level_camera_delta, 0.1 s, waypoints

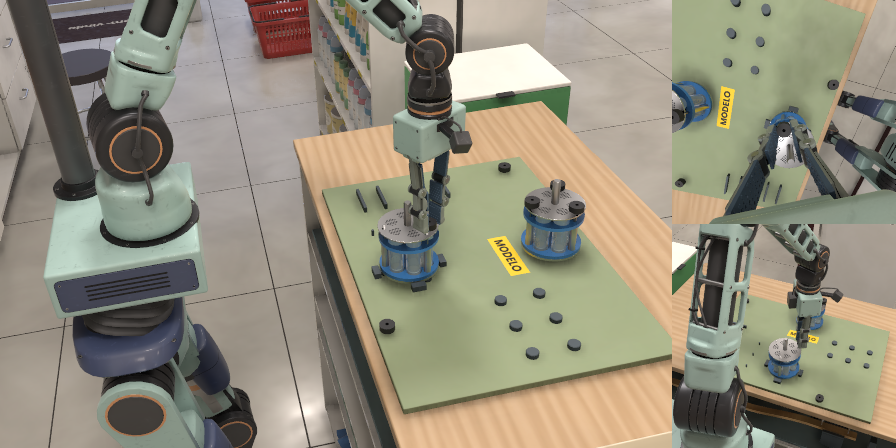R 100 686 1018, 0 100 0, -75 0 -66, 23. Base. Camera 832, -4 56 83, 100 7 0

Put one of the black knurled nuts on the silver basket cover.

R497505506499500500490 B500500500
